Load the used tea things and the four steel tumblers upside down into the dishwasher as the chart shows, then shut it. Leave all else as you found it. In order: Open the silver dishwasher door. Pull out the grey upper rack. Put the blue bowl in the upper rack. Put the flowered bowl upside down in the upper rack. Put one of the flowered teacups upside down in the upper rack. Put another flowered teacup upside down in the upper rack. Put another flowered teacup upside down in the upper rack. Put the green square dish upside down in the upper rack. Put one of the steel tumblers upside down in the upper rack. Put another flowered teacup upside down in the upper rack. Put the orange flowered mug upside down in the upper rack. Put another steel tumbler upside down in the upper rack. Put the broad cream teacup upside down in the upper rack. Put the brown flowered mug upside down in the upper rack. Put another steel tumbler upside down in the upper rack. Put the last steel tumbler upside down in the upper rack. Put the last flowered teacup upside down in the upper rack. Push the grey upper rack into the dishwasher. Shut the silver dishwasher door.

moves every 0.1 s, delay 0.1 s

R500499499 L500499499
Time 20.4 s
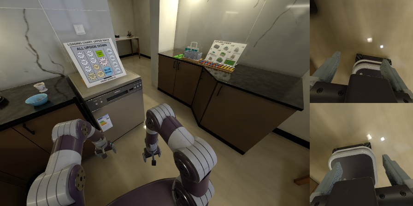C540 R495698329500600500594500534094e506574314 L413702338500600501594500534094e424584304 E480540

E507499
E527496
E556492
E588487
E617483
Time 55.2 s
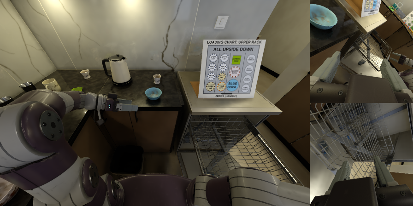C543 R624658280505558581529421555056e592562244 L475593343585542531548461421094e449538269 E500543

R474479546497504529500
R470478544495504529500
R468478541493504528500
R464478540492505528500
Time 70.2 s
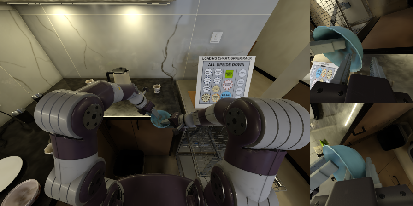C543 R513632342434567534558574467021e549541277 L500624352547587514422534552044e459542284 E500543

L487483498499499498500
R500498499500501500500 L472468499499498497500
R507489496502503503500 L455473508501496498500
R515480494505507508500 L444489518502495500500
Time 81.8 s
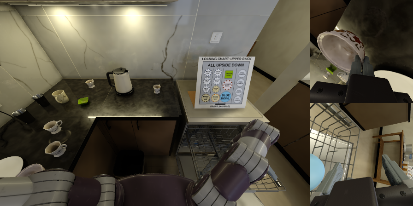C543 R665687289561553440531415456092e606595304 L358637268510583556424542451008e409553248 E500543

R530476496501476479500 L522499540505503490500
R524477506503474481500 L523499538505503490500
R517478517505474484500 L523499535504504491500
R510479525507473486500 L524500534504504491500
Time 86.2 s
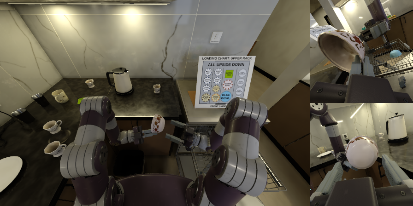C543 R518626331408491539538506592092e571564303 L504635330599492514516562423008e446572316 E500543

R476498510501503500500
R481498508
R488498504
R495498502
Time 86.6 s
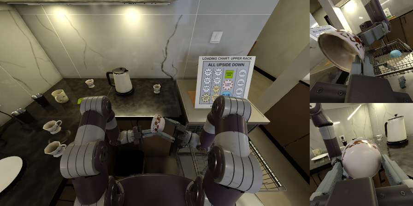C543 R509626335410490542541505591092e562564306 L504635330599492514516562423008e447572315 E500543

hold
R500499499
R500500499500500500486
hold
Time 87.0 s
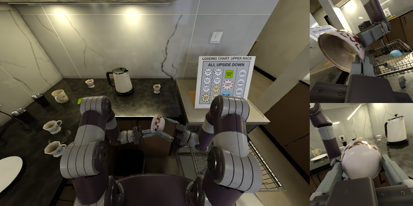C543 R508626336410490542541505591092e560564306 L504635330599492514516562423008e447572316 E500543

hold
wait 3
L500499499500500499537
hold
hold
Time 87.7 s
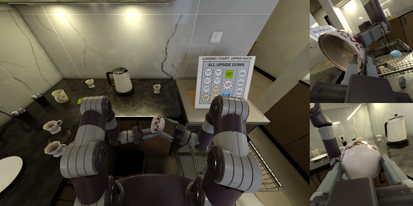C543 R508626336410490542541506591089e560564307 L504635330599492514516562423035e447572316 E500543

hold
R510504497499501498500 L487500498500500501500
R528513494497502494500 L464501497
R542525496493504488500 L448500506497497504505
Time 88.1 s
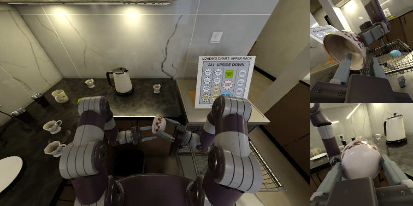C543 R511627335410492543542506590089e562564306 L500635330599493514516562423045e445572315 E500543

R548536504489507481500 L443497521492494509500
R552542511485510478500 L442494533489490513513
R556542512484511479500 L441494536488487514500
R560539510484512482500 L438494535487485513512
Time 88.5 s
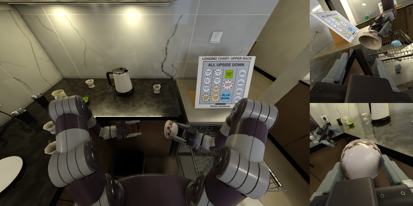C543 R532643338417522551554508584089e575563300 L476634340597508525517554418061e430566308 E500543

R562536508484513484500 L437494531486483512500
R562534507484513486500 L434494528485481511510
R560532505485512488500 L433494524485480509500
R559530503486512490500 L430494520486480508507
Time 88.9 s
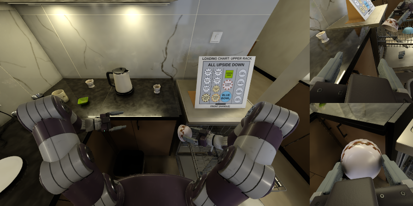C543 R558658341434550556569513571089e583563296 L449632352585530543530540413083e423558298 E500543

R556528502487512491500 L430495515486479507500
R557527501486512492500 L428495510486478505504
R559528499486512492500 L428495506486477504500
R562529498486513492500 L427495502486477503500
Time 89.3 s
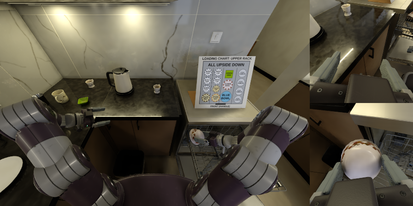C543 R581670342449567554581517556089e592566294 L420630358567546558552526419094e418556291 E500543

R564530497486513493500 L427495497487476502500
R564530495486514493500 L428494493488476502500
R565530493486514493500 L427494489488475501500
R565530491486514494500 L429494485488475500500
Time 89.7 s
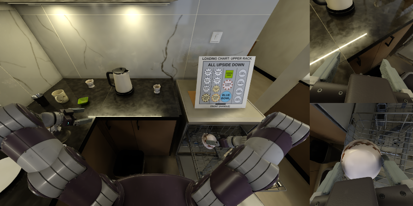C543 R608682341465581547592519536089e601574295 L390628356545560567576513437094e412556286 E500543

R564530490486515494500 L430495480489474499500
R564530488486516494500 L430495476490474499500
R564530487487516494500 L431495473491474499500
R557533487489514495500 L433495470492474499500
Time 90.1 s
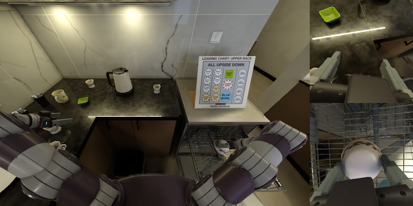C543 R634695337479591536598517512089e610585295 L361626348522570568594503467094e405558281 E500543

R544539489491511495500 L435495467492474499500
R529541492494507496500 L444503475494477499500
R513538496 L460519495496484500500
R503528499 L477523508498491500500
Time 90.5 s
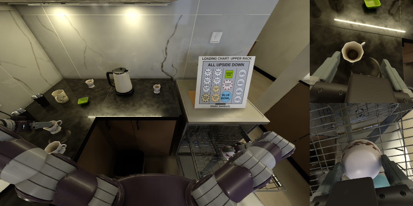C543 R650711333487595527599514498089e617603295 L336626337501576565600499499094e398562277 E500543

R500513500500501499500 L490513507
L497503501500498501500
hold
hold
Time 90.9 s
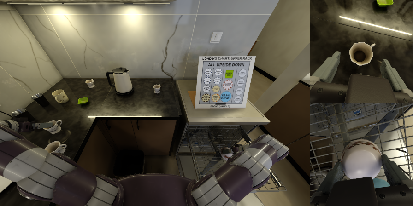C543 R651717333489596527599513497089e618609295 L332631340498577564600499504094e395567279 E500543

R500500500
hold
L499498499
hold
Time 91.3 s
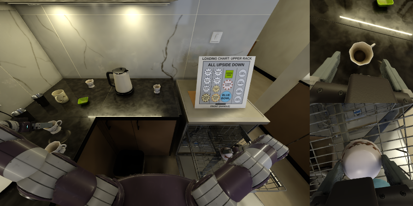C543 R651717333489596527599513497089e618609295 L332631340497577564600499505094e395567279 E500543

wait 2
R501500499
R502502499
R503503500
R503504500
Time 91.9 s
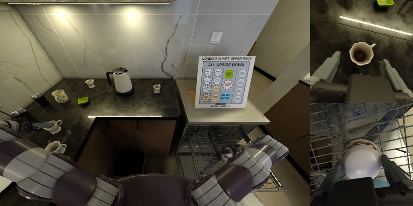C543 R651717333489596527599513497089e618610295 L332631340497577564600500505094e395567279 E500543

R502505499
R501505499
R499506499
R499499500
